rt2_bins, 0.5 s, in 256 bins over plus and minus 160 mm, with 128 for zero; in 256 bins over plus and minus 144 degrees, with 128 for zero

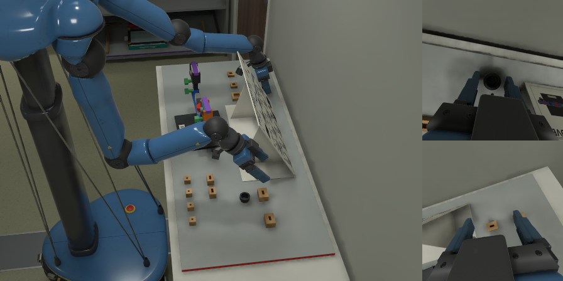R 572 -296 183, 68 -10 -73, -15 -99 -1, 83. L 713 291 39, 30 0 -95, 0 -100 0, 52. Base. Camera 266 -1349 1348, 9 71 -70, 99 -13 0

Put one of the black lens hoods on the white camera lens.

0 128 128 128 128 128 128 30 128 128 126 128 128 128 189 128 128 128
